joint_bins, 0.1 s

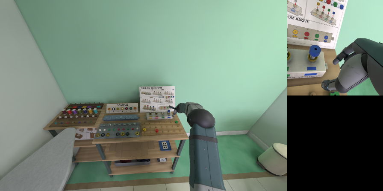R joints 8 50 75 15 24, 783 -68 91, 12 23 -97, 89 -45 1, 29, tips 15 16 124, 15 77 126, 6 44 74. Torso joints 610. Camera 30 180 764, 85 7 -52, 8 -100 0

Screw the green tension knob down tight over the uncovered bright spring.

129 127 132 125 119 77 128 128 128 128 128 128 128 128 128 128
